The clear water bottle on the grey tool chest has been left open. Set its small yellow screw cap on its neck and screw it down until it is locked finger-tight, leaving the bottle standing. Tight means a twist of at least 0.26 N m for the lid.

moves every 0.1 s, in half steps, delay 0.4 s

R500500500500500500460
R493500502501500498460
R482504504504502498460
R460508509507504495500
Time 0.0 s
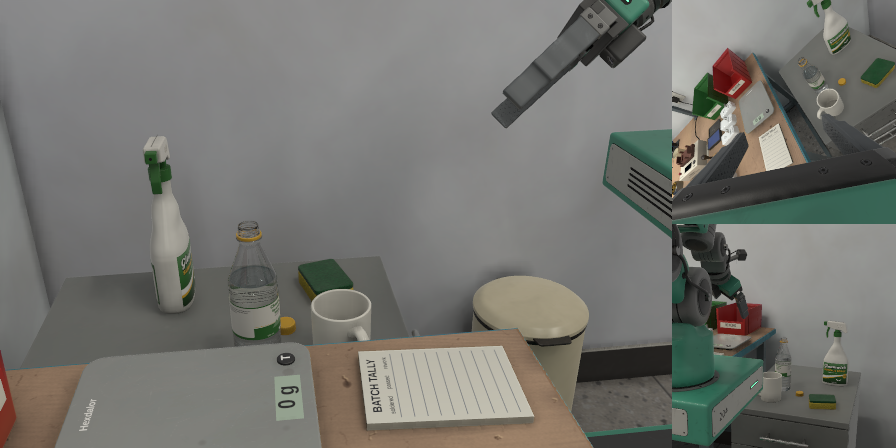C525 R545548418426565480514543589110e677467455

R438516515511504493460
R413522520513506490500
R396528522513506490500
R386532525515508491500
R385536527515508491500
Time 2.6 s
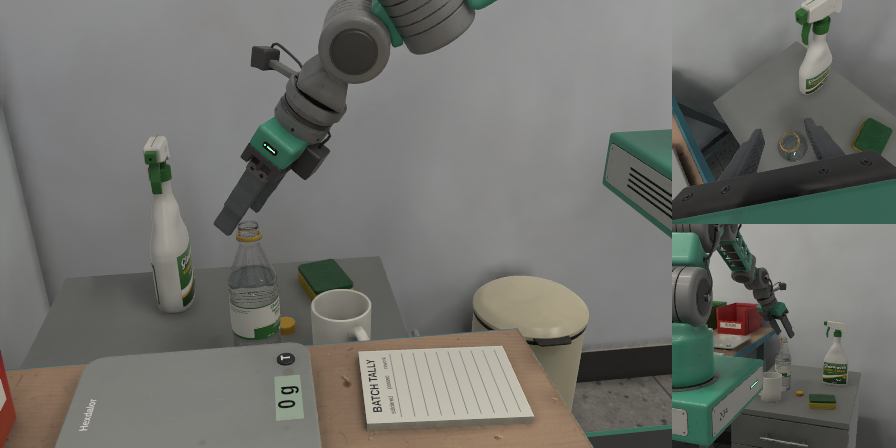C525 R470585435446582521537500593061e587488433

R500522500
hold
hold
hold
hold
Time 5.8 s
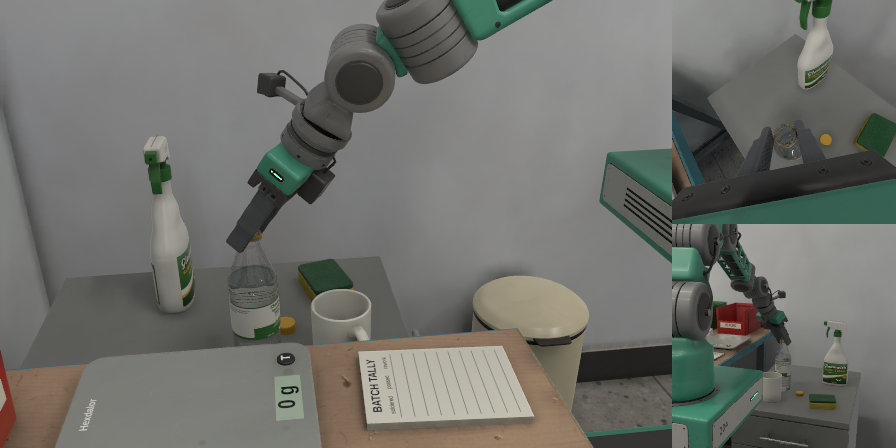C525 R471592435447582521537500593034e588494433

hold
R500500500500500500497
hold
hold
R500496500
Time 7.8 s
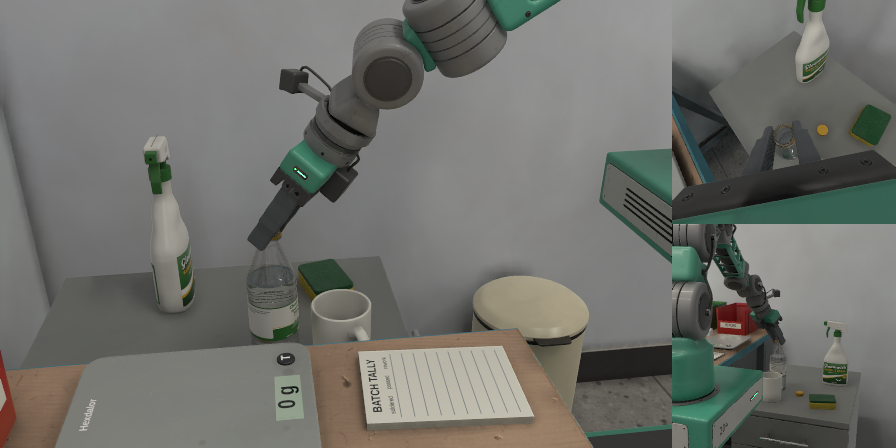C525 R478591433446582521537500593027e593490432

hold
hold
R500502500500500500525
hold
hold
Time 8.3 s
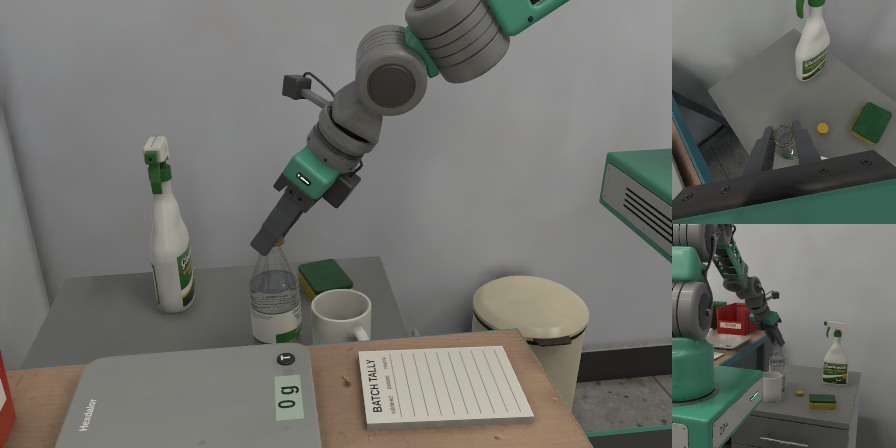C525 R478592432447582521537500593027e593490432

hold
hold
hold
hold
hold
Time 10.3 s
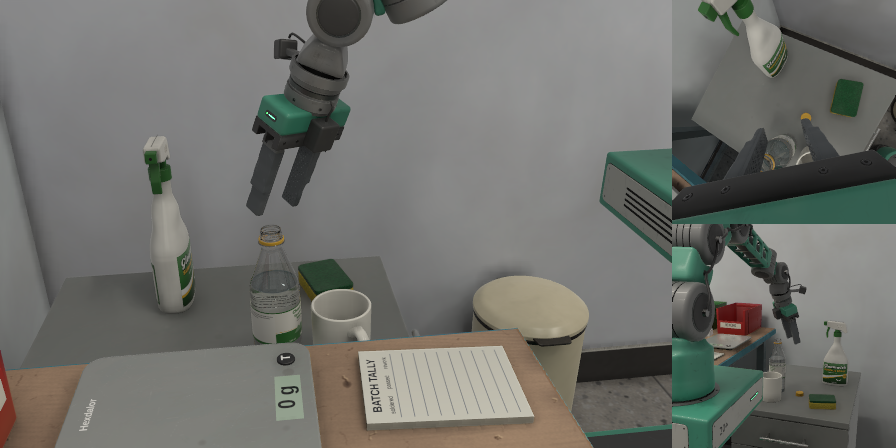C525 R479589449468594513570514570052e587491442

R507538501491534483500
R503516500496516492500
hold
hold
hold
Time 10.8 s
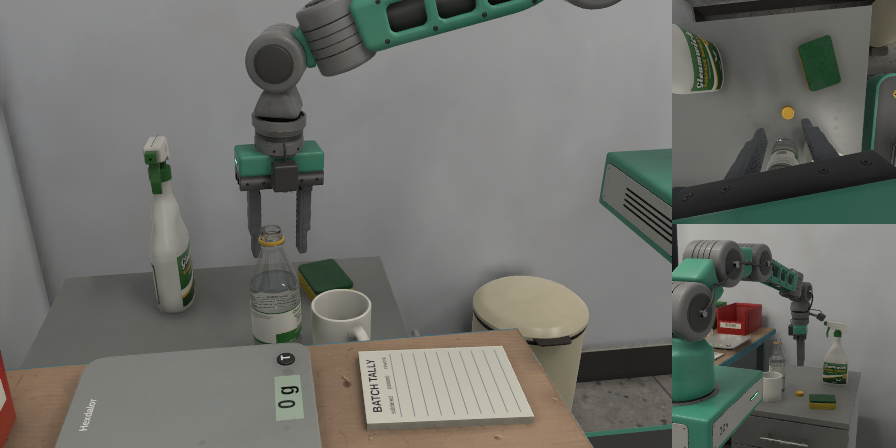C525 R480609456496600502597503524052e572515449

R500518500
R500538500497500500500
R501564498
R498578499
R501590498
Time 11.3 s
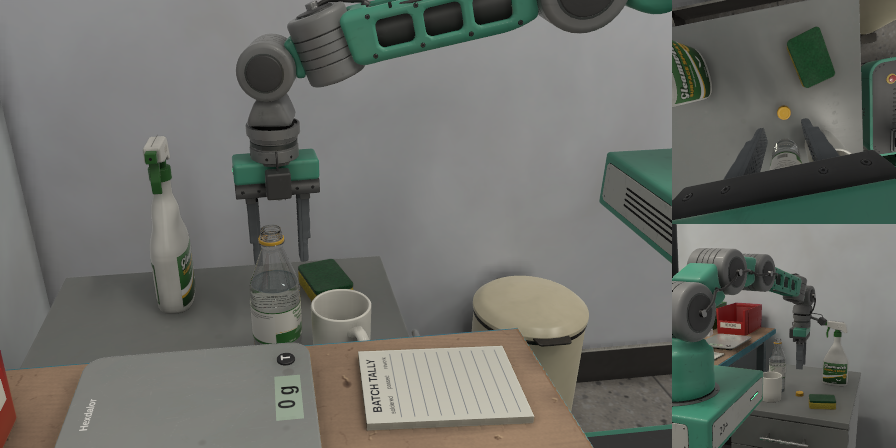C525 R480611456500600501599500517052e570520450

R500592500
R498578499
R500562500
R498542499502500501500
R499528502
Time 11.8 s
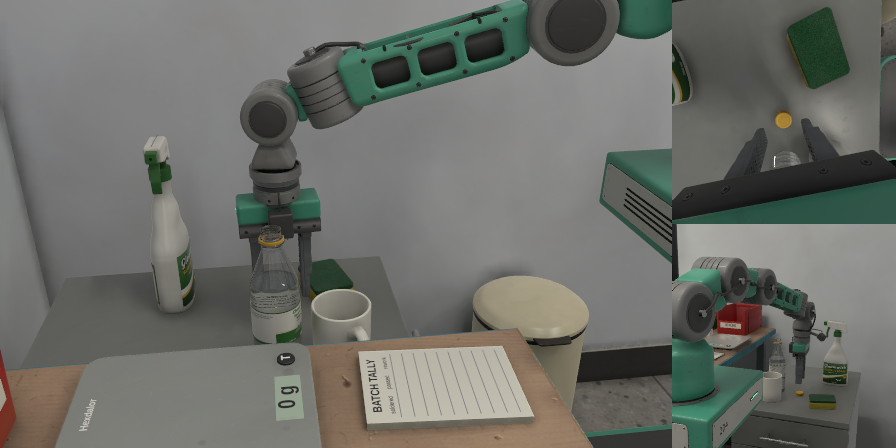C525 R480628456501600499599500517052e568529451

hold
hold
hold
hold
R500500500500500500460
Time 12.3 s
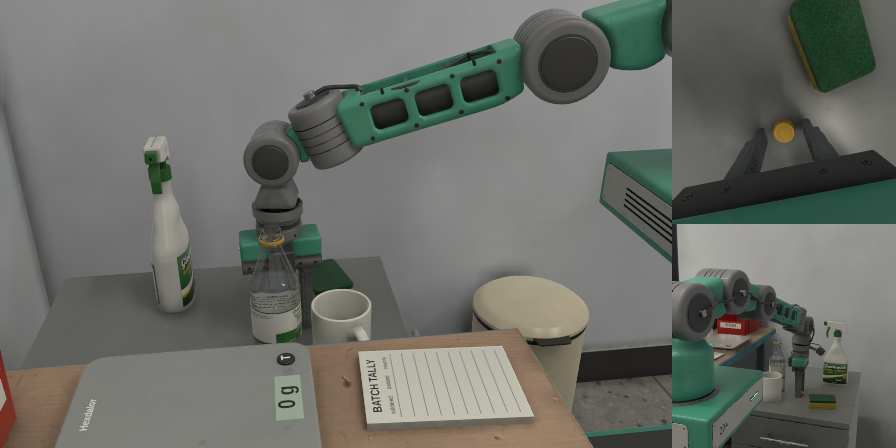C525 R480640456500600500599500517052e568540450

R500500500500500500460
R500500500500500500460
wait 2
R500500500500500500460
R500500500500500500464
hold
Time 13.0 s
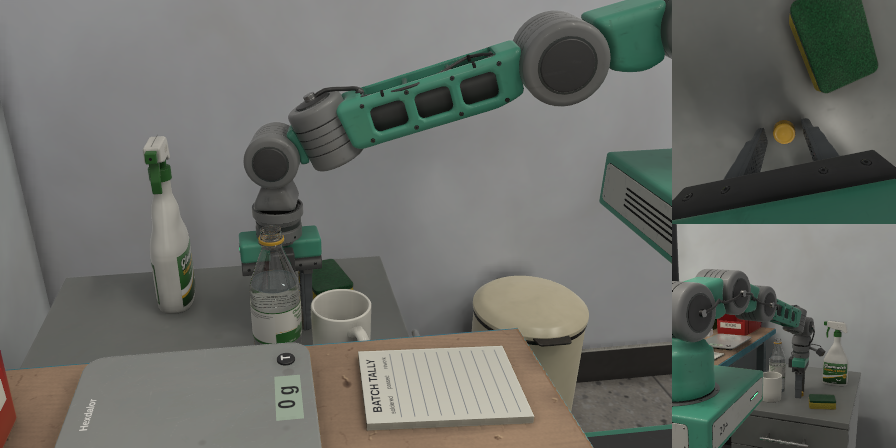C525 R480640456500600500599500517052e568541451

R501496498
R501486498
R500466500
R500434500
R501404498
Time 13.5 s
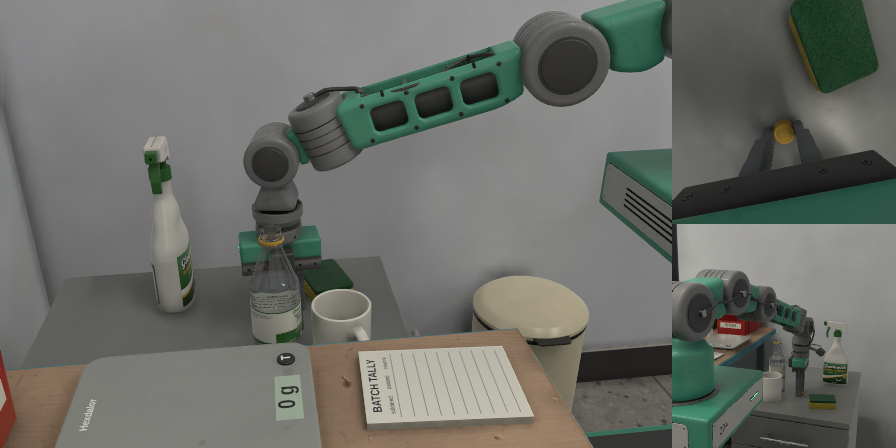C525 R480640456500600500599500517031e568541451

R501384496500496500500
R502382494498490499500
R502382491498482499500
R501384488500474497500
R502382481501468498500
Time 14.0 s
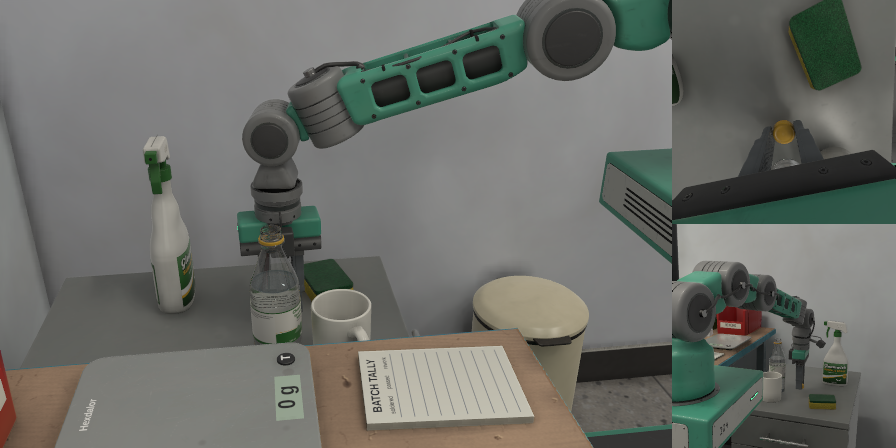C525 R480630456499600500599501517031e568531450

R503386474501466498500
R503390464500468500500
R503398451498468499500
R504422434498468499500
R504446424501466498500
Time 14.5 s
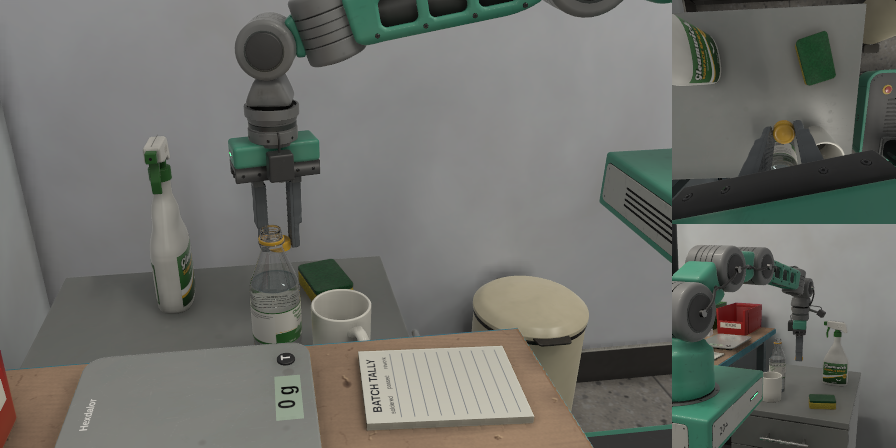C525 R480602453500600500595500532031e571514449

R504476424500468500500
R502494436500468500500
R503504454500476500500
R502506471500484500500
R501504486500492500500
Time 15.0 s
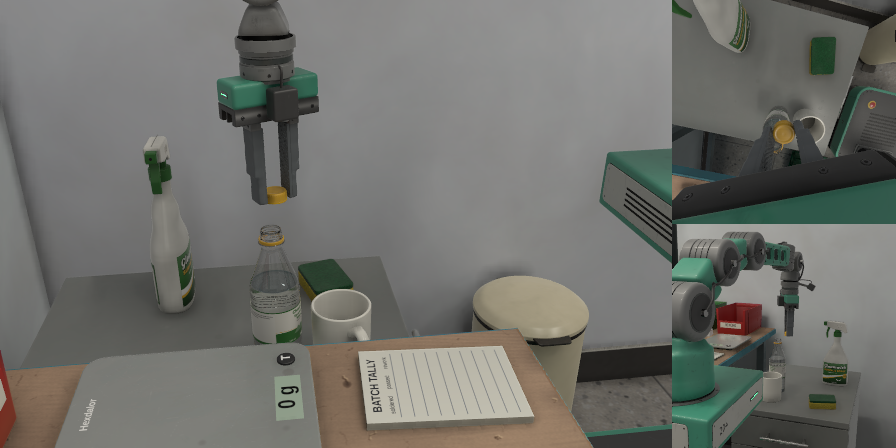C525 R481581441500600500583500556031e574506444

hold
hold
hold
R498506503
R495514506
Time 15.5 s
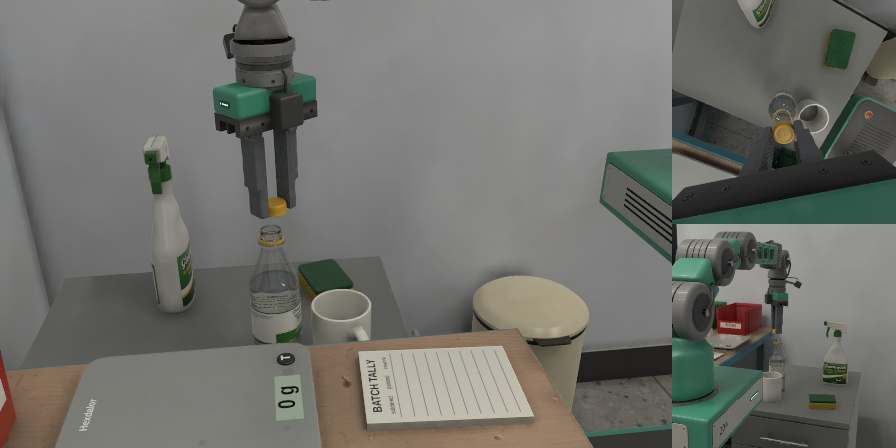C525 R481581430500600500572500570031e574506439

R495522506
R495524506500498500500
R498520503499490502500
R498518503499480502500
R499512502500470500500
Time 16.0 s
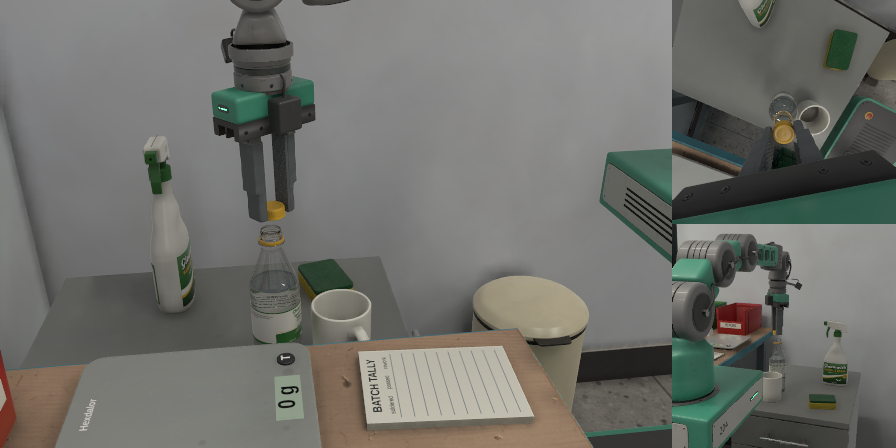C525 R481583431500600500572500570031e573507439

R500510500500462500500
R498510499500458500500
R500508500500458500500
R500508500500464500500
R500508500500470500500
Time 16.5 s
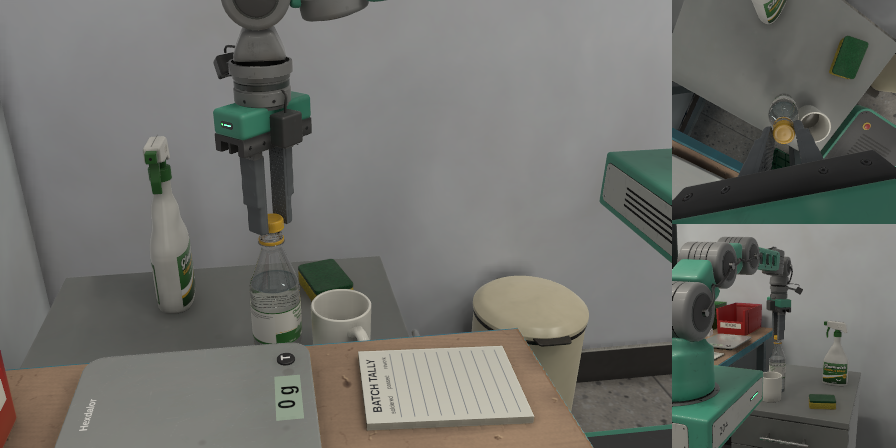C525 R480587432500600500561500579031e572509440

R500506500500482500500
Re503508500
hold
hold
hold
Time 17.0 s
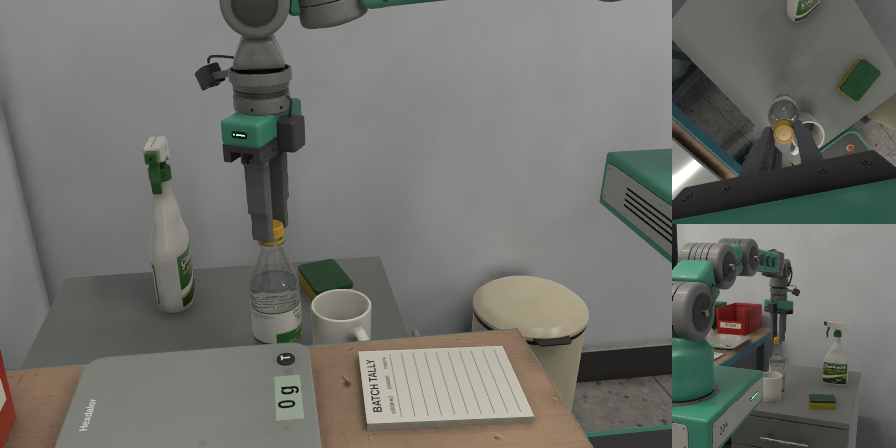C525 R480589432500600500535500594031e572510440

R503506500500526500500
R502506501500554500500
R502506501500590500500
R500506500498612499500
R500506500500624500500
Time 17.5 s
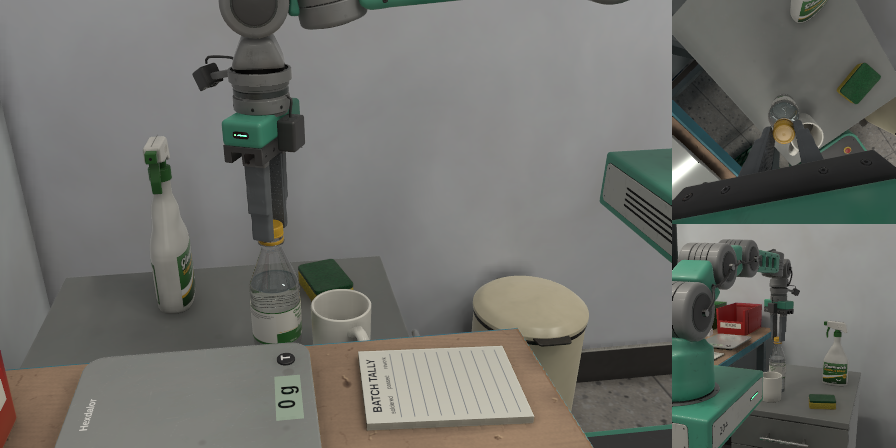C525 R480589432500600500534500594031e572511440

R500506500500628500500
R501508498500628500500
R500506500500630500500
R500508500500630500500
R500508500500630500500
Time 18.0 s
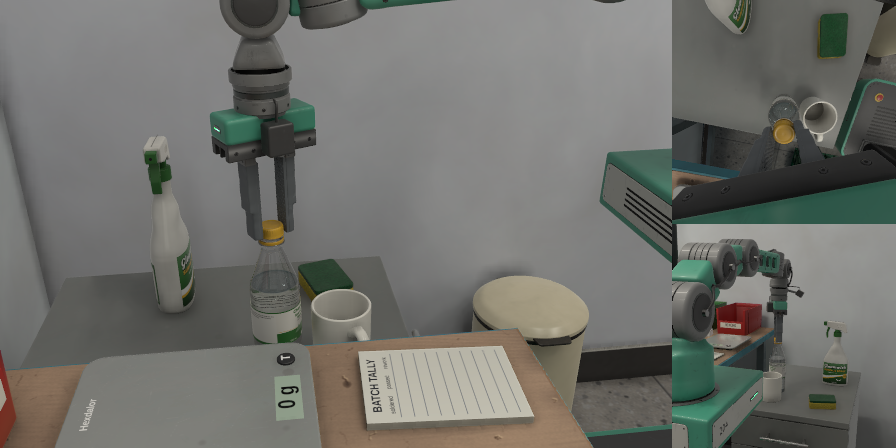C525 R480589432500600500590500544031e572511440

R502508501500628500500
R502510501500628500500
R502512501500628500500
R502512501501628498500
R503514500500628497500
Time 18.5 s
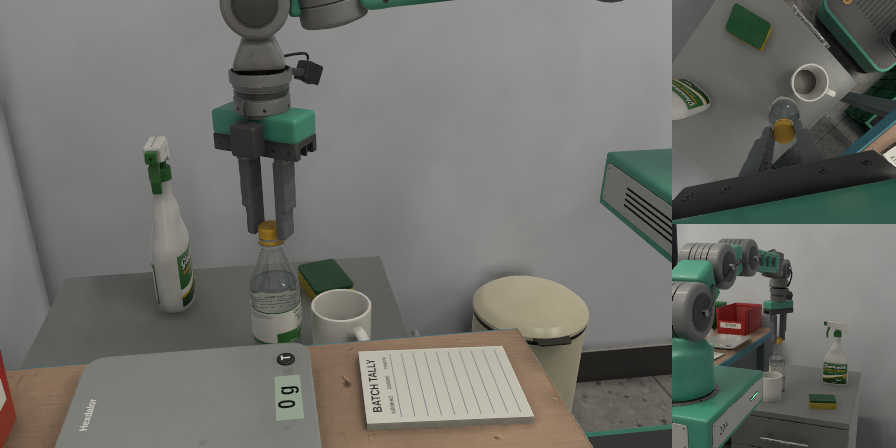C525 R480589432500600500584500445031e572510440

R503516500501630498500
R503518500500630500500
R503518500501630498500
R504520501500630497500
R503522500500630497500
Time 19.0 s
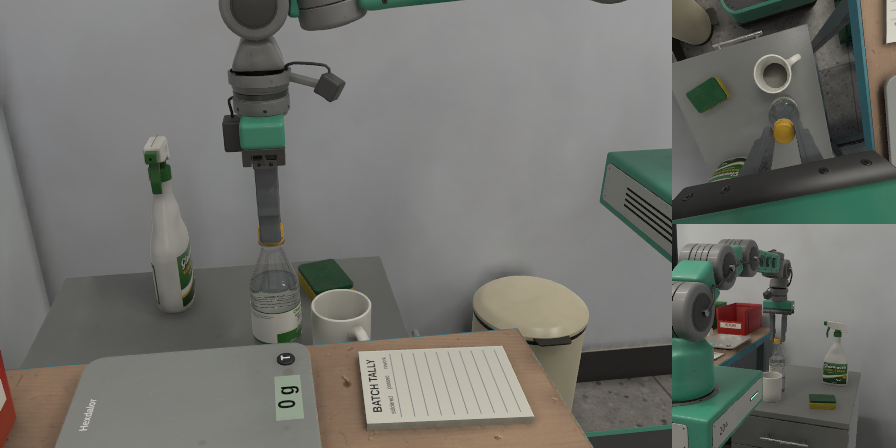C525 R480589432500600500498500400031e572511440

R504522501501624498500
R504524501501618498500
R504530501500592497500
R507536501501568496500
R507544501501550496500
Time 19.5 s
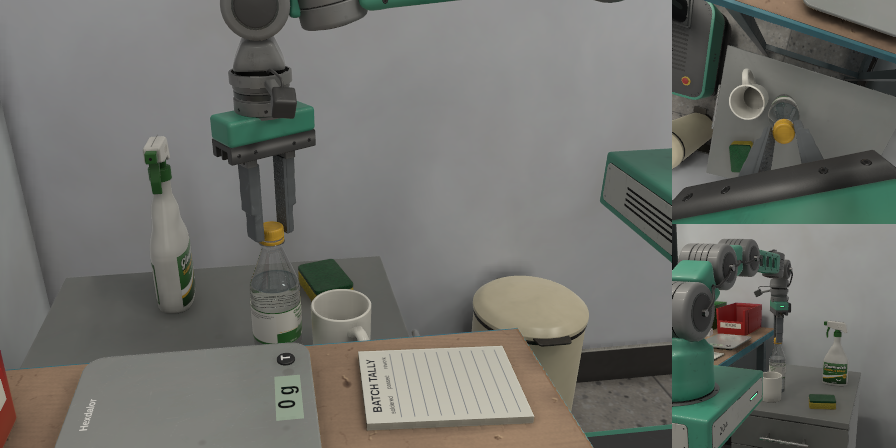C525 R480589432500600500413500451031e572511440

R509550502501546496500
R510556500501544493500
R512562501501540493500
R512564501501536493500
R512566501501532493500
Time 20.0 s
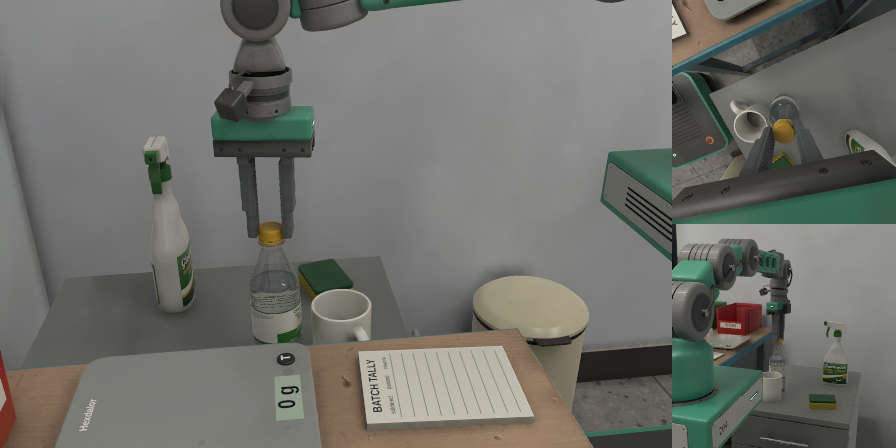C525 R480589432500600500401500511031e572511440

R512566501501526493500
R512566501501520493500
hold
R512566501501508493500
hold
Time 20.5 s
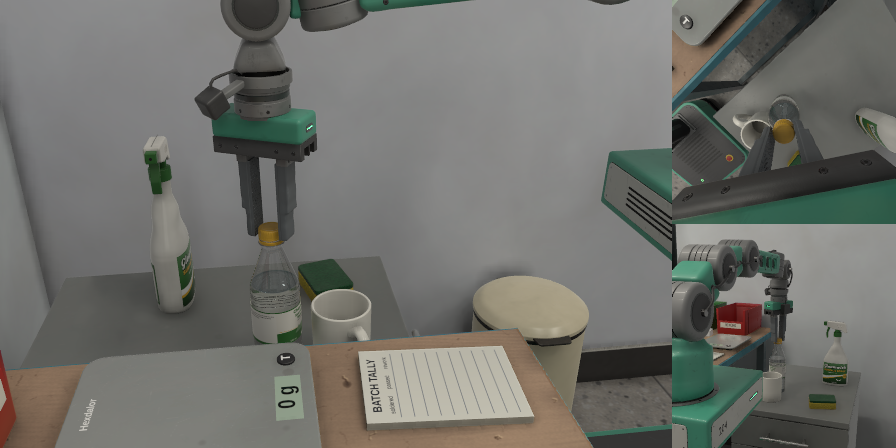C525 R480589432500600500408500538031e571511440

hold
R509546502499504494500
R504528501500504497500
R503514500
R503502500500502500513
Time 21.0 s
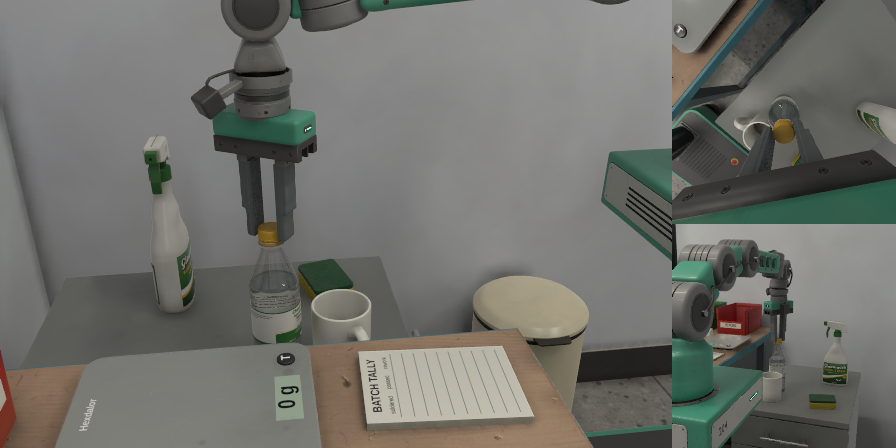C525 R480589432500600500410500543031e571511440

R500500500500502500500
hold
R500500500
hold
hold
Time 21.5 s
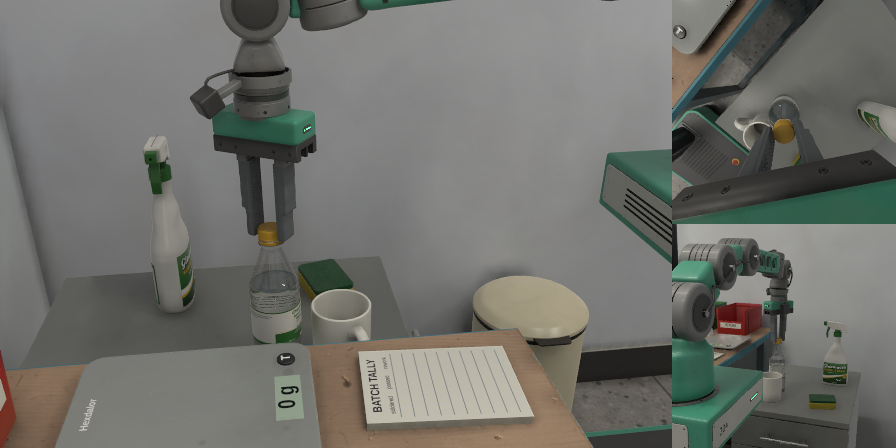C525 R480589432500600500410500544031e572510440

R500498500500500500527
R500492500
R502478501
R503456500500500510500
R504436501498500522500
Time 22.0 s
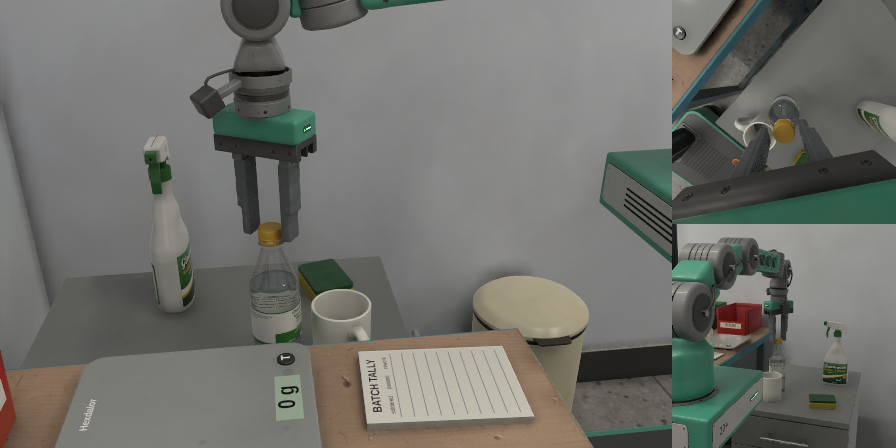C525 R480589432500600500411500545048e572510440

R512424501496500535500
R519426502496500540500
R526436503495500545500
R530448501497500543500
R526464503496500540500
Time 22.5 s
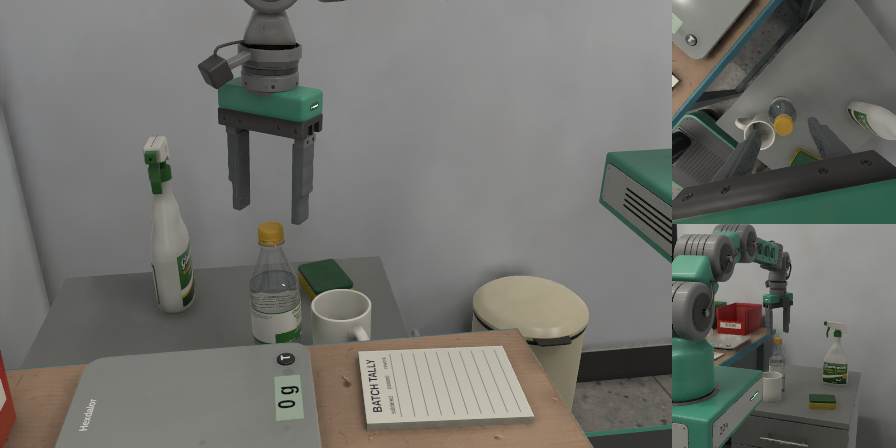C525 R480580432491600499411493545071e576501440

R517478501498500532500
R507490501498500519500
Re523506503
Re510512503
R500500500500500500500
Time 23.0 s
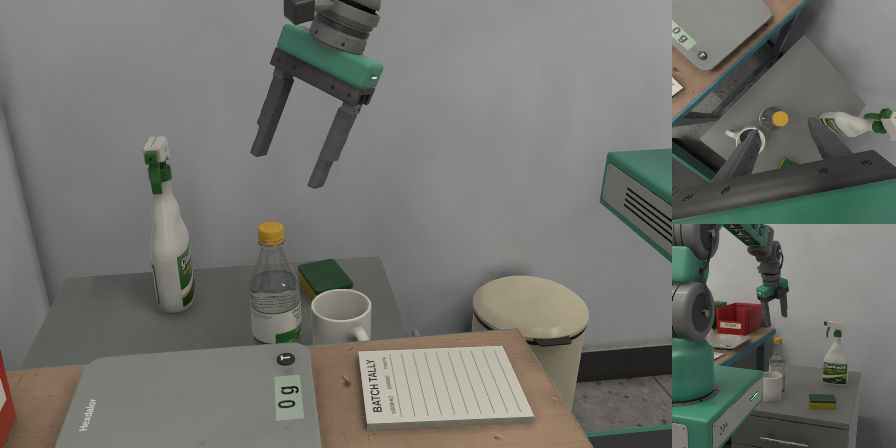C525 R486568432459591496418465545071e600477442

hold
hold
hold
hold
hold
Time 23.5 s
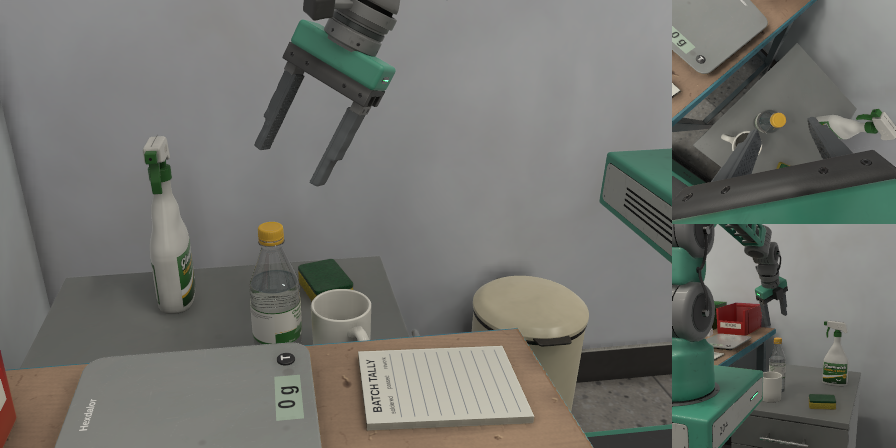C525 R487567432453588496420460545071e606476443

hold
hold
hold
hold
hold
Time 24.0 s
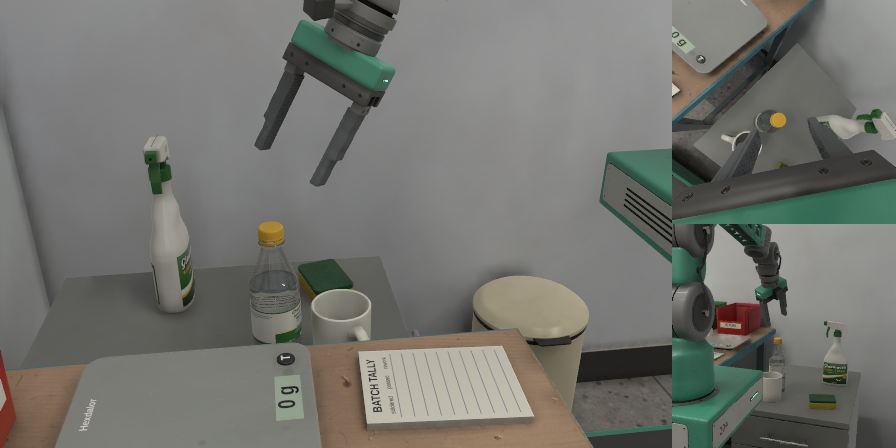C525 R487567432453588496420460545071e606476443

hold
hold
hold
hold
hold
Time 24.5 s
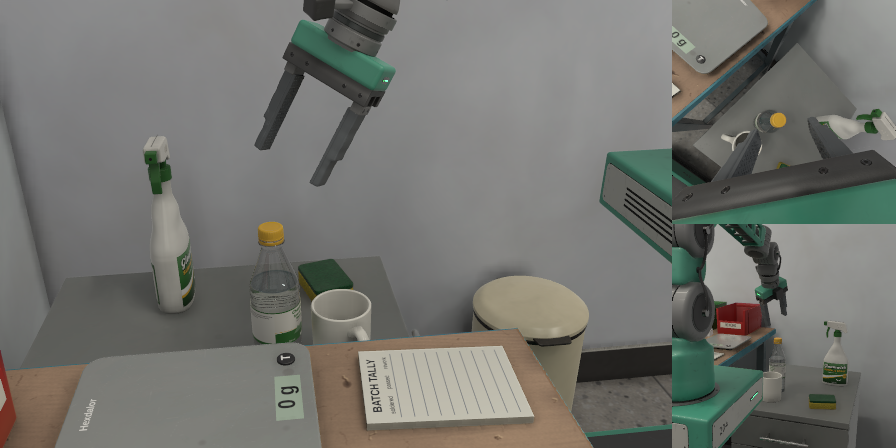C525 R487567432453588496420460545071e606476443

done
